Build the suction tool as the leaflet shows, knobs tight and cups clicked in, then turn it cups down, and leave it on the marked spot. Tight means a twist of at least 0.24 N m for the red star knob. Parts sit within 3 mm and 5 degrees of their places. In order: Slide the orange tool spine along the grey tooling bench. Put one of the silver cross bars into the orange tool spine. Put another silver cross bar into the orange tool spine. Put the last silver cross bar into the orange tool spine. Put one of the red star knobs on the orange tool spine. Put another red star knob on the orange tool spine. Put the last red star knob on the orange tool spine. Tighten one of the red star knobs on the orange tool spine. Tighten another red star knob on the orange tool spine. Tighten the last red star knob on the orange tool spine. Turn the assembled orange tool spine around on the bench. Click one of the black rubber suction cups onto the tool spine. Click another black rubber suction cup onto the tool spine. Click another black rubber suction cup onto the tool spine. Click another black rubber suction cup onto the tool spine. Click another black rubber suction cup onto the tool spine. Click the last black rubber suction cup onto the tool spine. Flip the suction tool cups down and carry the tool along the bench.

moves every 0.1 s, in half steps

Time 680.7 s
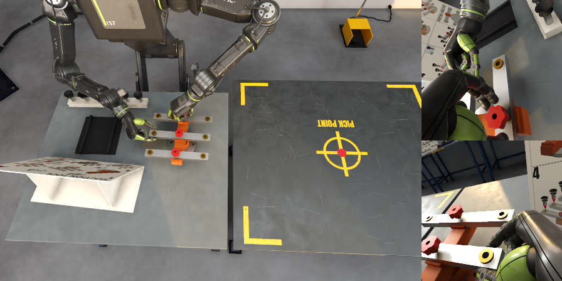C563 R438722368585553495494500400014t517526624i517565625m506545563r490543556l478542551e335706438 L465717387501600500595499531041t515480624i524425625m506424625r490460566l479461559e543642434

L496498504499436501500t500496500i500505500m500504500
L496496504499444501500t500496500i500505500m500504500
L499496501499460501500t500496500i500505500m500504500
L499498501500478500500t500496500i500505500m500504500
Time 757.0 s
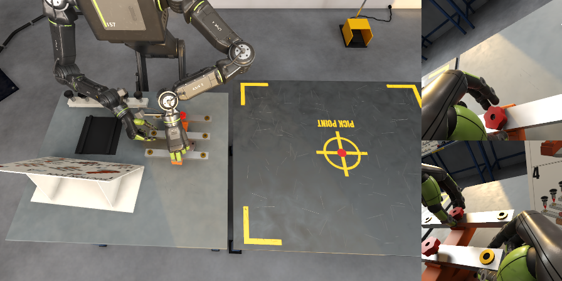C563 R438722368585553495494500400014t515526624i515564625m506545562r490543556l478542551e335707437 L461718345499600499472500596036t515479624i524427625m507427625r490460565l478461559e522661409

L497498503500466497500t500496500i500504500m500504500
L499500501501490499500t500496500i500504500m500504500
L499498501501510499500t500496500i500504500m500504500
L500498503501548499500t500499500i500504500m500504500e531476520
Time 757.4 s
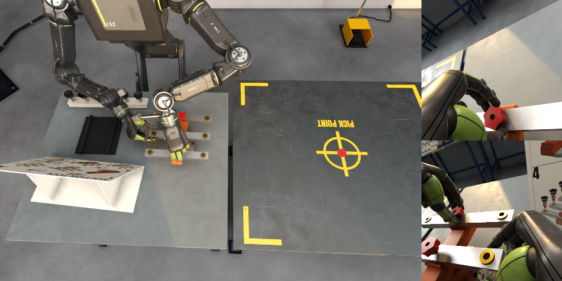C563 R438722368585553495494500400014t515526624i515564625m506545562r490543556l478542551e335707437 L461718345500600500471500596029t516475625i524432625m507432625r490460565l478461559e519663407

L501498501501584499500t499501500i500504500m500504500
L501498501500596500500t499494499i500501500m500502500
L497498503500594500500t500486497i499504499m499503499r500500498l501500498e535462527
L496498504500586500500t502479494i498509497m499507497r500500497
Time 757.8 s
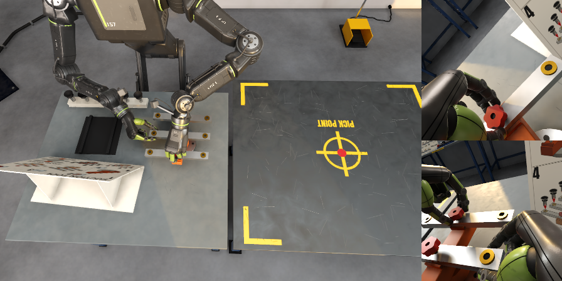C563 R438722368584553495494500400014t515526624i515564625m506545562r490543556l478542551e335707437 L461718345501600501539499592026t515473624i524431626m506433625r490460564l479461558e528655413

L497496503499574501500i498511497l501500497
L499496501499566501500i499512497m500510497r500500497
L497496500499564501500i499513497r500500497l500500498
L496496501500566500500t501482495l500500498
